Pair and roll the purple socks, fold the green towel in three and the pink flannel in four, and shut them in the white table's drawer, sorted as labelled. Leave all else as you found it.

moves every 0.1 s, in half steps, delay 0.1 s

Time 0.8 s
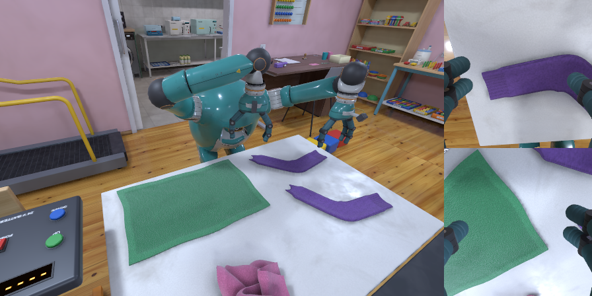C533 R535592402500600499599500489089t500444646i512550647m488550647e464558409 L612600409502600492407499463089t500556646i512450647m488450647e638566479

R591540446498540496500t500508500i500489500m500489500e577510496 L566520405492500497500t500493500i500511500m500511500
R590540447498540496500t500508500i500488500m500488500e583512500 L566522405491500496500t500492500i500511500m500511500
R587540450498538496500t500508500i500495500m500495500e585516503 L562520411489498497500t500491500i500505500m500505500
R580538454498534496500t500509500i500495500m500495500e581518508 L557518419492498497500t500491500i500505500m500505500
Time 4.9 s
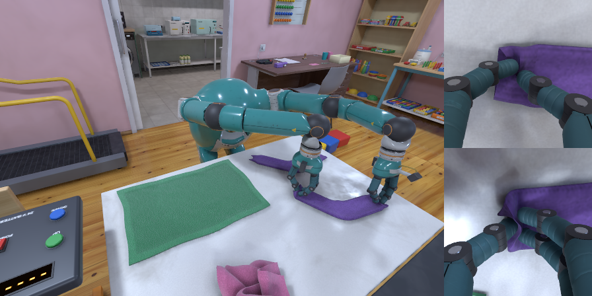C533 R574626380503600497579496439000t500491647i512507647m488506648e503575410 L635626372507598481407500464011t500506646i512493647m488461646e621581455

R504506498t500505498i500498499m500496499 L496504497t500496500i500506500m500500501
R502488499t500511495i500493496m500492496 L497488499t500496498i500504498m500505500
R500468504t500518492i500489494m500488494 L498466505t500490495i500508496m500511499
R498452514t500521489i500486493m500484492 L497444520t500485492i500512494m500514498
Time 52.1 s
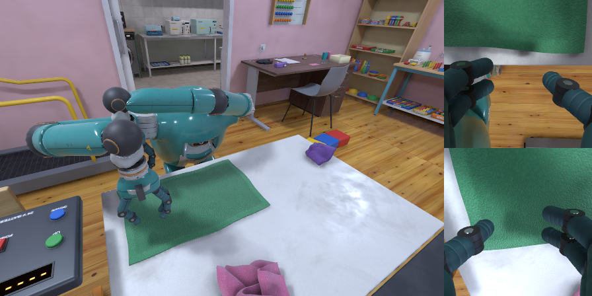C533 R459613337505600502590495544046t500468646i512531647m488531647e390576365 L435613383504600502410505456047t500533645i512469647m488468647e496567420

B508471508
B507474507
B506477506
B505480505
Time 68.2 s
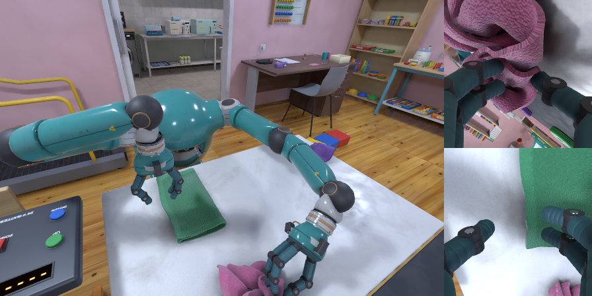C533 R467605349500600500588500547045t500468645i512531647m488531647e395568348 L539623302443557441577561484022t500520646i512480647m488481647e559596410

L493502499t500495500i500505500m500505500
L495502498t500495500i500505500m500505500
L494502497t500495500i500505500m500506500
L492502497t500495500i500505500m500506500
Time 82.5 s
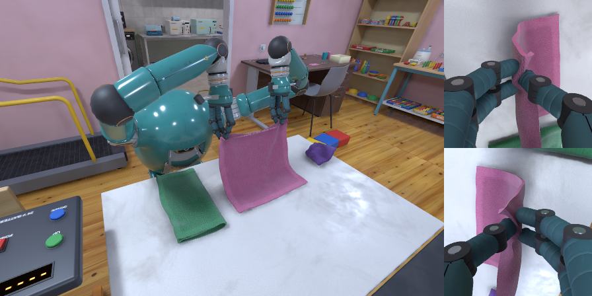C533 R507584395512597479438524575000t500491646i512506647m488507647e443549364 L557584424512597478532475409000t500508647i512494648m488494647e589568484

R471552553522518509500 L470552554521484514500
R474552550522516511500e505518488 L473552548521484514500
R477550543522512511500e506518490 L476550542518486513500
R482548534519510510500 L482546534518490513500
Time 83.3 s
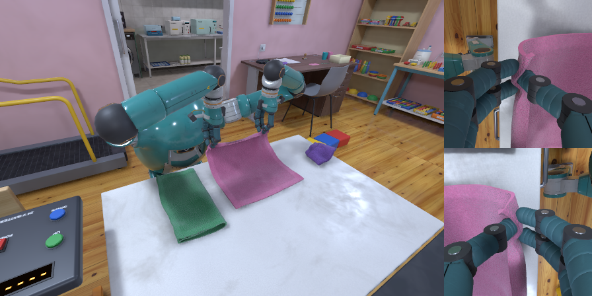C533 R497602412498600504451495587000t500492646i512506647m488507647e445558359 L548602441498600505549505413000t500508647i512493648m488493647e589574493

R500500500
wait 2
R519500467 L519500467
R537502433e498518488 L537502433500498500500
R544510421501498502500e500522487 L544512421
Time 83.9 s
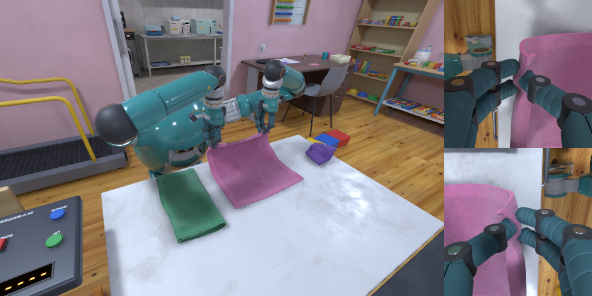C533 R500602407498600504451495587000t500492646i512506647m488507647e445560357 L551602436498600504549505413000t500508647i512493648m488493647e590573489

R542518424e504528487 L543518426
R542526429e507530487 L542526429498498501500
R542534429499498498500e508528489 L540534430
R540540434e508530489 L537540433
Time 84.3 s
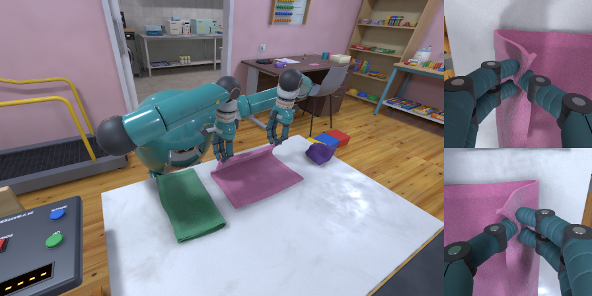C533 R508606393497600505450494586000t500492646i512506647m488507647e446565355 L559606421497600505550506414000t500508647i512493648m488493647e591574482

R536544439e509530491 L534544440
R530546446 L530548449499498498500
R528550454 L526548455
R522546464 L520544465
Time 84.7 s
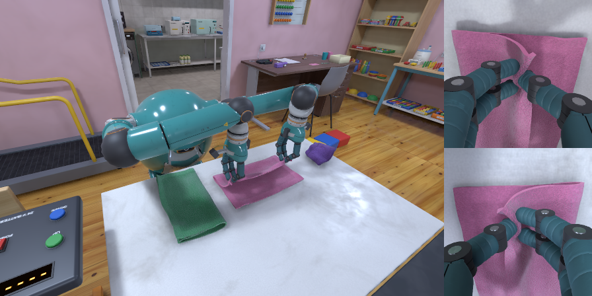C533 R517617378497600505449495586000t500492646i512506647m488507647e449573353 L568618407497600505551506414000t500508647i512493648m488493647e592577472

R515540472500498500500 L514540475
R509524486 L509524486
R503508496
hold
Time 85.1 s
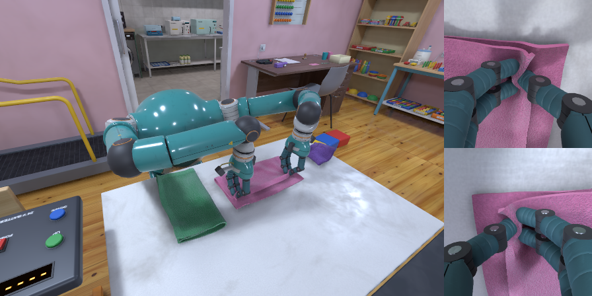C533 R520624373497600505448494585000t500492646i512506647m488507647e450577352 L570624402497600505551505414000t500508647i512493648m488493647e592579470

hold
R503498485t500521489 L511500487t500478488i500517492
R508496469t500511493i500494496m500492495 L522498477t500489493i500506496m500506496
R509498461t500492498i500511499m500510499 L527498475t500513498i500485499m500485499
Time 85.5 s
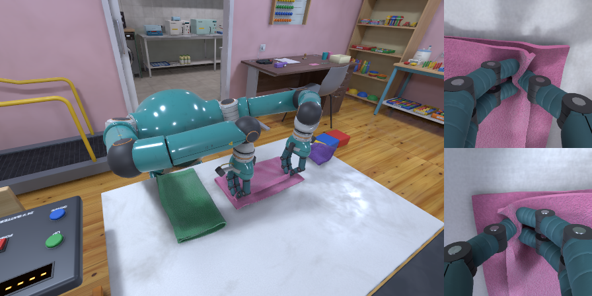C533 R520624372497600505448495585000t500491646i512506647m488507647e450577352 L571624401498600504551505414000t500508647i512493648m488493647e592579469

R507498462t500479499i500521500m500520499e501498502 L529496474t500529499i500473499m500473499
R507490461t500477500i500523500m500524500e502492504 L531490473t500529500i500473500m500473500
R507480462m500518500 L528482472t500523500i500478500m500477500
R495468469t500493500i500508500m500508500 L525472478498508501500t500510500i500489500m500489500
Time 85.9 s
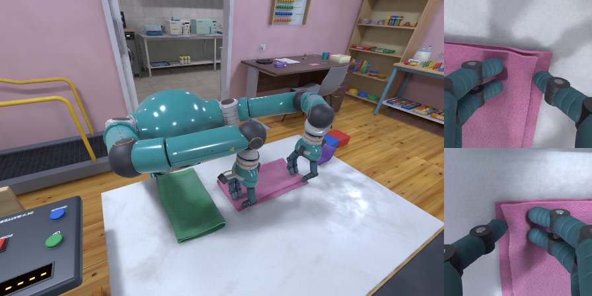C533 R522623363497600505448494585029t500476645i512522646m488522646e450577352 L578623395497600505552505414039t500529646i512473647m488473647e592580465

R475458477 L518468486496520502500t500503500
R442454492 L504476500495536503500m500499500
R410456509e416476474 L493486513495552503500
R392458518e401474475 L488494520493560504500
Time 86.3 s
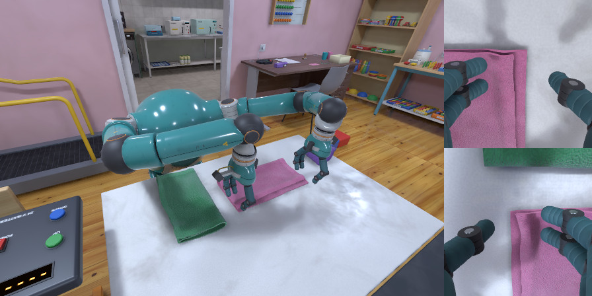C533 R514613358497600505448495585045t500468645i512530646m488530646e440572349 L581617393496600503533504406059t500539646i512463647m488463647e591579463

R383458522e395478480 L485498523491564505500
R382462525e396484486 L486500525491566505500
R381466528e397490493 L485500523493566504500
R380474529e394490501 L485500523492566502500
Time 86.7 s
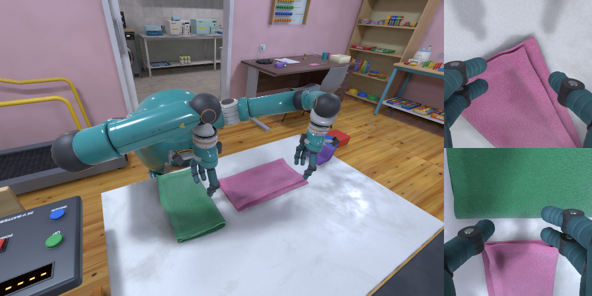C533 R489604363498600504448495585045t500468645i512530646m488530646e417568346 L578616398493600499485498401059t500539646i512463647m488463647e592579470

R379482531 L485500523490564503500
R379486536501500502500 L485498523490564503500
R389490533 L485500523489564501500
R431494520 L486502525489562501500
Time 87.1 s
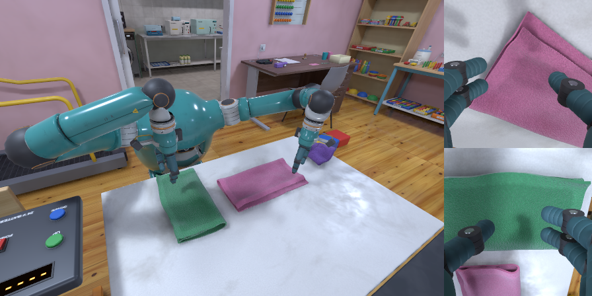C533 R462600370498600504448496586045t500468645i512530646m488530646e393568348 L575616403490599496440491421059t500539646i512463647m488463647e593580477

R477498508 L485504528491556500500
R498500501501500502500 L483516532494538501500
L479522533496522500500
L485516523498510501500
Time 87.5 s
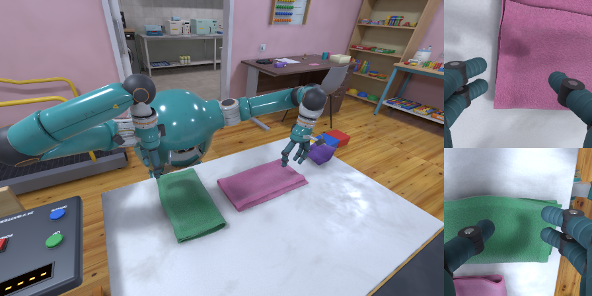C533 R456600371498600504448495585044t500468645i512530646m488530646e391568349 L571618408488599493417486446059t500539646i512463647m488463647e593581482

hold
hold
hold
L512520485t500495500i500504500m500504500
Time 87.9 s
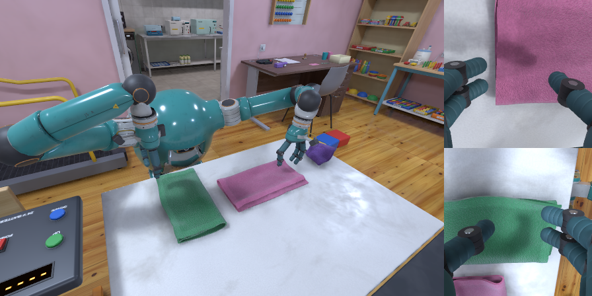C533 R456600371497600504448495586044t500468645i512530646m488530646e391568349 L569620411488599493415486450059t500539646i512463647m488463647e593581486

L522538473i500505500m500505500
L517536480t500495500i500505500m500505500
L503520494t500494500i500505500m500505500e499498498
L496510497t500494500i500505500m500505500
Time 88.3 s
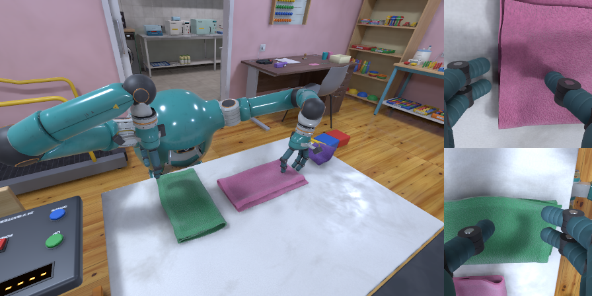C533 R456600371497600504448495586044t500468645i512530646m488530646e391568349 L573626408487599493415486450050t500534646i512467647m488467647e593582484

L494510497t500494499i500505500m500505500
L493510495t500494499i500505500m500505500
L493510495t500494499i500505500m500505500
L492510497t500495500i500505500
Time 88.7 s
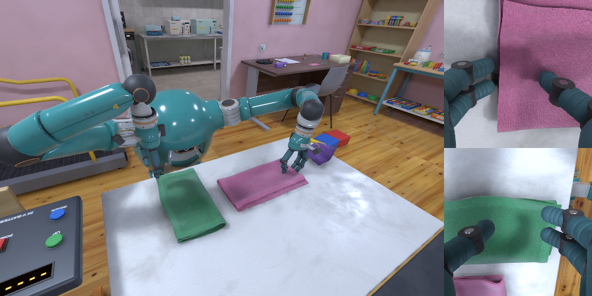C533 R456600372497600504448495586044t500468645i512530646m488530646e391568349 L572626407489599493415487450040t500528645i512470646m488470646e593582483

L492510497t500496500m500504500
L491510496t500496500i500504500
Lt500495500i500504501m500504501
L494510497
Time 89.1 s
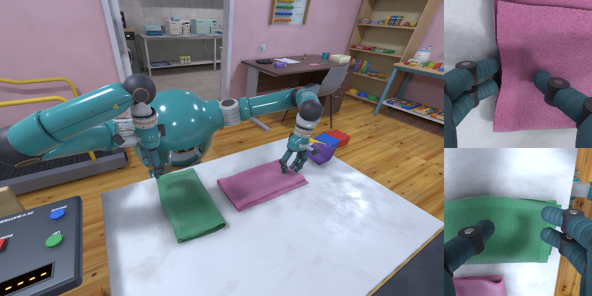C533 R456600372497600504448495586044t500468645i512530646m488530646e391568349 L571626406489599493415487450031t500522645i512474646m488473646e593582482

L491510496t500496500i500504501
L491510496t500495500i500505500m500504500
L491510496t500495500i500505500m500504500
L491510496t500495500i500505500
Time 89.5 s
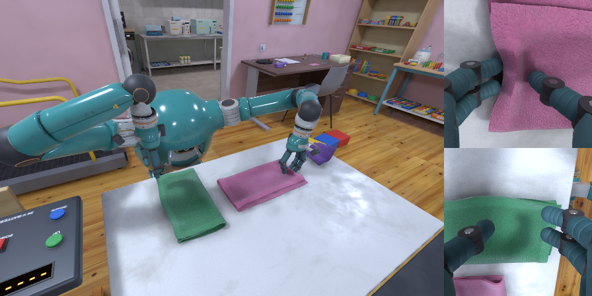C533 R456600372497600504448495586044t500468645i512530646m488530646e391568349 L570626406488599493415486450023t500517645i512479646m488476646e593582481

L492510497t500495500i500504500m500503501
L494510497t500496500i500504500m500503501
L494510497t500496500i500504500m500503501
L492512497t500496500i500505500m500504501
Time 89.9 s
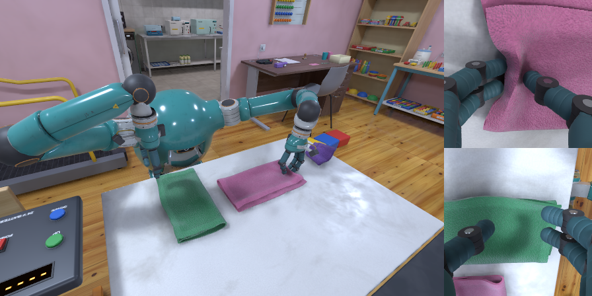C533 R456600372497600504448495586044t500468645i512530646m488530646e391568349 L569626405488599493415486450014t500512645i512482646m488479646e593582480

L492512497t500496500
Lt500496500i500505500m500504500
L495508498t500501500i500506500m500505500
L490490494i500501500
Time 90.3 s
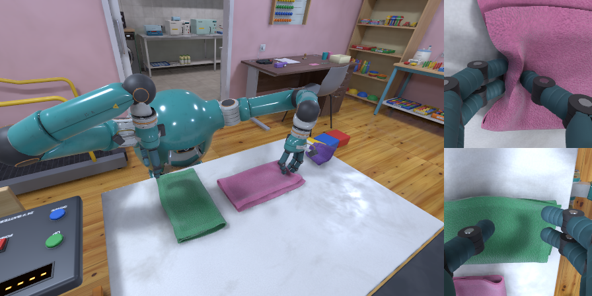C533 R456600372497600504448495586044t500468645i512530646m488530646e391568349 L568626405488599493415486450011t500510646i512483647m488481647e593582480

L482468491502502499500m500505500
R500500500 L470448486501500497500m500506500
L459442478503500496500m500506500
L448446469503500496500m500506499
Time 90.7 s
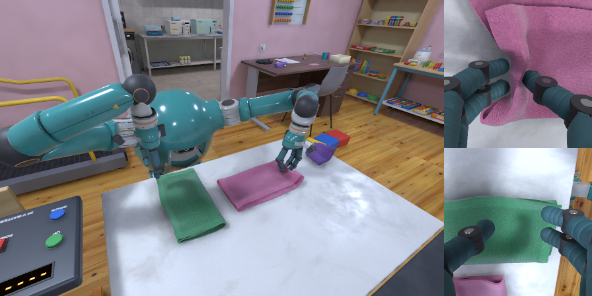C533 R456600372497600504448495586044t500468645i512530646m488530646e391568349 L564620403489599493414487450011t500513646i512483647m488485647e593581475

L439454464503500496500m500507499e484474430
L431464462503500494500m500507499
L424476458503500494500
L425488456503500494500m500507499
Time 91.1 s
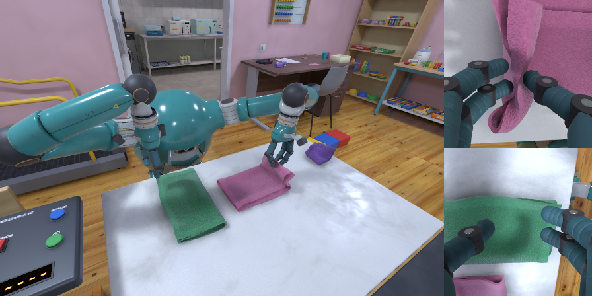C533 R456600372497600504448495586044t500468645i512530646m488530646e391568349 L549609394493600496414492450010t500514646i512483647m488489648e588575454

L425498456502500495500m500508499
L426512457503500496500
L430524460503500496500m500509498e462492436
L440536466503500496500t500491497i500507498m500509496
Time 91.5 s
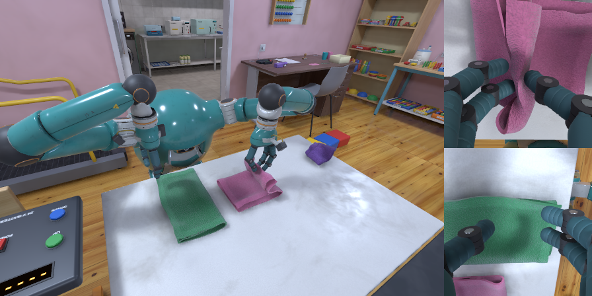C533 R456600372497600504448495586044t500468645i512530646m488530646e391568349 L533610384497600499414497450010t500515646i512483647m488492649e580573438

L449546472501500497500t500483493i500513496m500514493
L464552478501500497500t500477489i500517493m500518490
L477550487m500519490
L490530494
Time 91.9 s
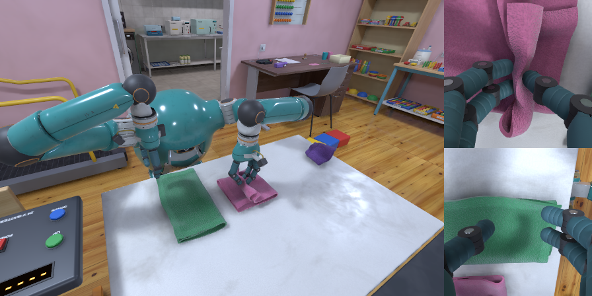C533 R456600372497600504448495586044t500468645i512530646m488530646e391568349 L523619379500600500414500450005t500512646i512488646m488492648e576575430

L496510497m500519491
hold
hold
R502502483497526495500t500503500i500498500m500498500 L487500493t500480490i500512495
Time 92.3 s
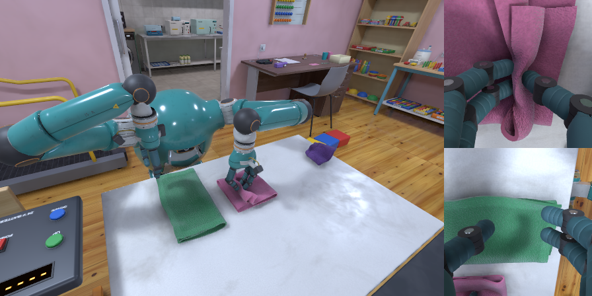C533 R456600372497600504448495586044t500468645i512530646m488530646e391568349 L522622378500600500414500450004t500512646i512488646m488492648e575577429

R502506465494554492500t500504500i500497500m500497500e473500509 L474500484t500488494i500506497m500510494
R501506459494564489500t500502500i500498500m500498500e468500512 L465498480t500504498i500493500m500493498
R502506461494562488500t500505499i500496499m500496499e472504510 L466498482t500515500i500485501m500482499
R504506460495562487500t500499500i500500501m500500501e475506508 L467496481t500518500i500484501m500481499
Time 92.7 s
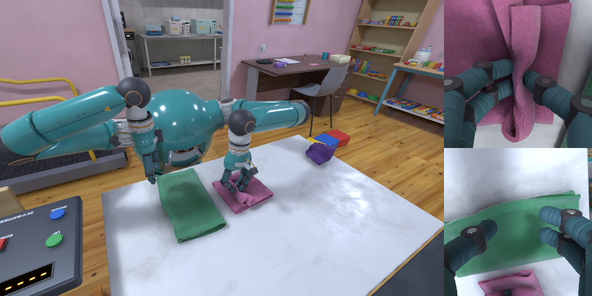C533 R457601364505600500484501599039t500471645i512528646m488528646e385569351 L516622375500600500414500450009t500514645i512485646m488489647e570576423

R504506460497562486500t500499500i500501500m500501500e475506508 L467492481t500516501i500486501m500482500
R502506461499562485500e475508508 L466478482t500507500i500494500m500492500
R502506461501562484500e476506510 L470464482t500501500i500499500m500498500
R504506460501562484500 L487450489
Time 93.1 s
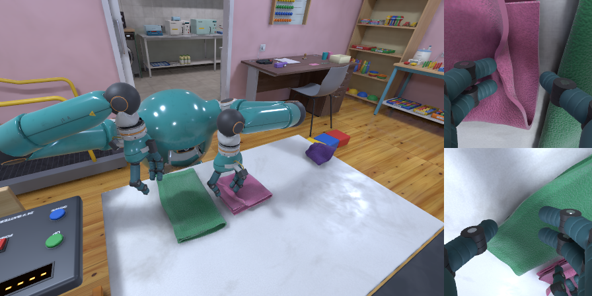C533 R458602355514599494532501595040t500471645i512528646m488528646e379570353 L509619370500600500414500450042t500531646i512471647m488471647e563573418

R504506460502562483500 L510442497
R505506461504562482500 L548448511t500499500m500501500
R502506461506560481500 L583460520
R505506461508560480500 L606472526500498500500
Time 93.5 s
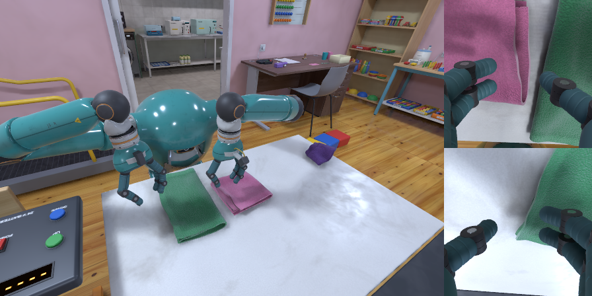C533 R459604346523597488571492570040t500471645i512528646m488528646e375573354 L515607371500600500414499450040t500529645i512472647m488472646e567570424

R504506460510560479500i500499500 L617478529499494498500e558494569
R502506461510560479500 L619490530500486496500e553482581
R502506461510558477500 L618500531498476496500e548490579
R502508461512558476500 L619506530497468495500e544506572
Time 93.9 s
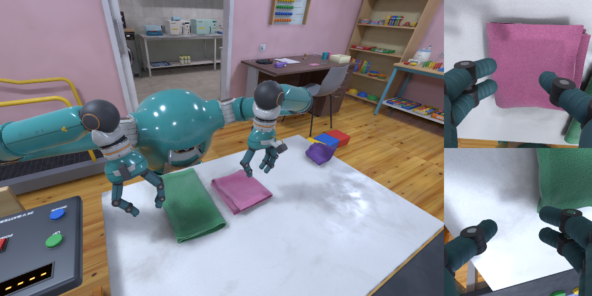C533 R460605338530594483591478536040t500471645i512528646m488528646e372574356 L537604377501600499417500445040t500529645i512472647m488472646e576568436

R504508460513558477500 L619512530497464495500e540514567
R504506460514556475500 L619512530495464496500
R505506461516556474500 L621512529495464496500
R502506461517556473500 L619512530495464496500
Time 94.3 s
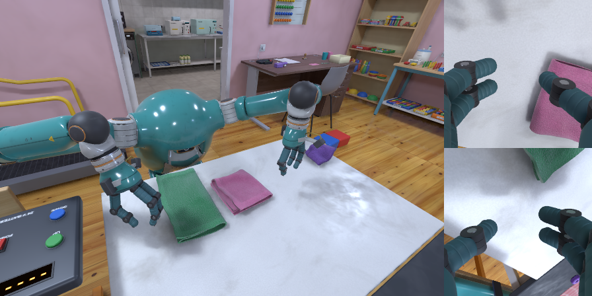C533 R461606329538590478591459492040t500471645i512528646m488528646e368576357 L564605384504600497433501425040t500529645i512472647m488472646e586571452

R503506462517552473500 L619512530495464494500
R501504477511532483500 L621512529493462495500
L611512528494466497500e510506545
L568508519496480497500
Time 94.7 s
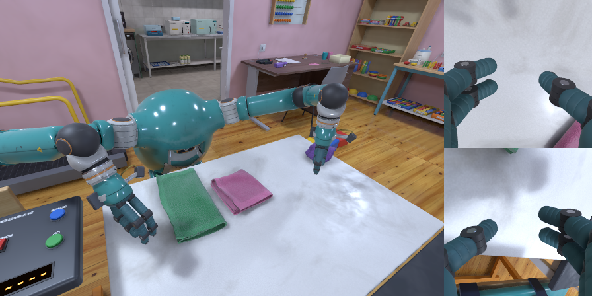C533 R462607322545585474574448457040t500471645i512528646m488528646e366577358 L590608390508600495457499410040t500529645i512472647m488472646e590575464

L521500505
L500500500
R500500500
L500500500
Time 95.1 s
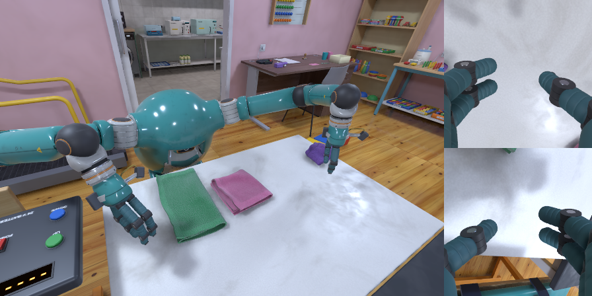C533 R462607322545585473573448457040t500471645i512528646m488528646e366578358 L599609393510599494465498406040t500529645i512472647m488472646e591575467

B498502499
B496505496
B493509494
B490512491
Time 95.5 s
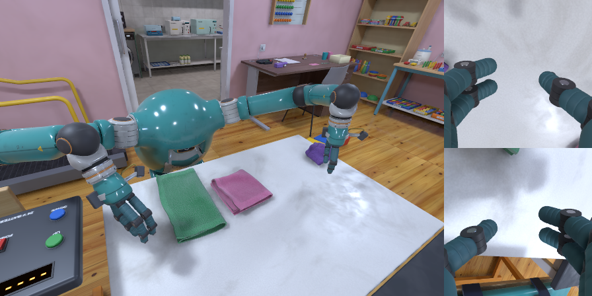C533 R461607324545585473573448456040t500471645i512528646m488528646e366578362 L599609394510599494464498407040t500529645i512472647m488472646e592575468

B487515489
B485518486
B483521484
B480524482
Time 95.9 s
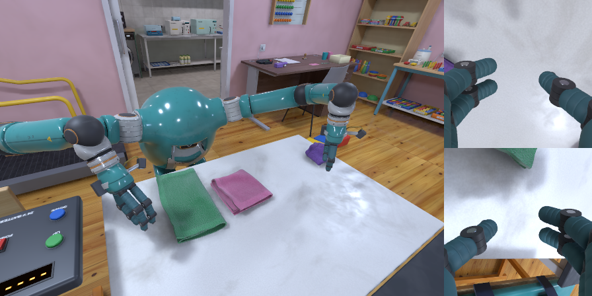C533 R459607332544585472571448453040t500471645i512528646m488528646e365578370 L599609396510599493461498408040t500529645i512472647m488472646e594575471

B478527480
B476529478
B474531477
B472533475
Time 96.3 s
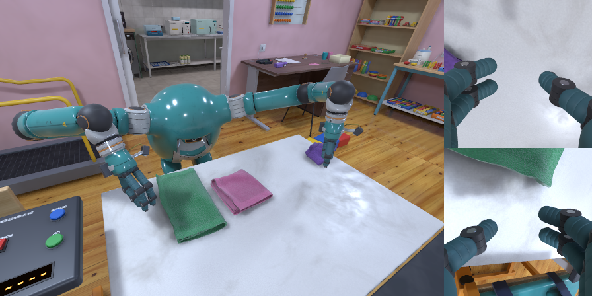C533 R455607348542585468568448448040t500471645i512528646m488528646e364578395 L600609402509599493454498411040t500529645i512472647m488472646e600575477

B471535474
B470537473
B470538472
B469539471
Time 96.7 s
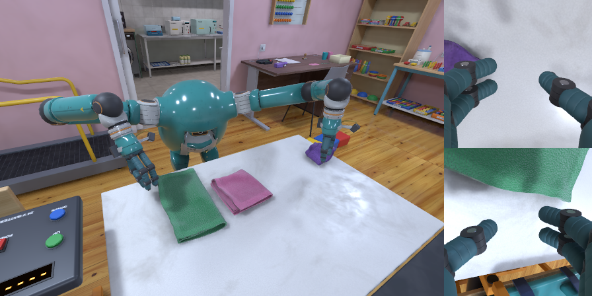C533 R452607367539585465563448443040t500471645i512528646m488528646e366578422 L601609409509599492447498415040t500529645i512472647m488472646e607575484

B468539470
B468539470
B468539471
B469539472
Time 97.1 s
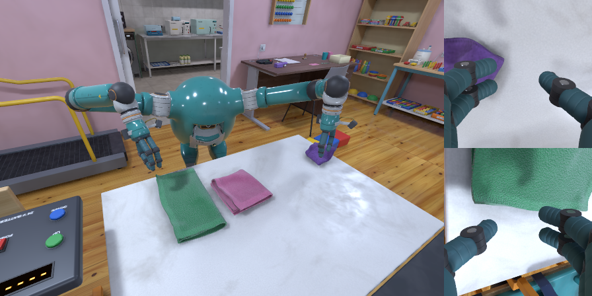C533 R451607388536585462558448437040t500471645i512528646m488528646e369578451 L603609416508599491439498421040t500529645i512472647m488472646e616575490

B469538472
B470537472
B471536473
B472534475
